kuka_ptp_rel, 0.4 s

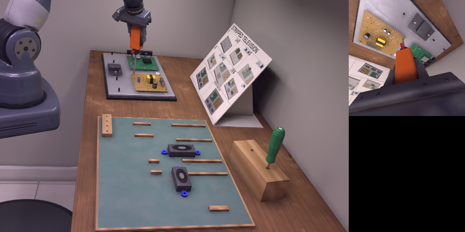R joints -19 31 88 9 40 -20, 545 188 189, 31 21 -93, -55 84 0, 42. Torso joints 523. Base. Camera -112 -1053 635, 51 71 -48, 85 -51 14

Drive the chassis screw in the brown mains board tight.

PTP_REL {A1 -0.01, A2 0.02, A3 0.08, A4 0.02, A5 -0.10, A6 -0.01}
GRIP(31.9)
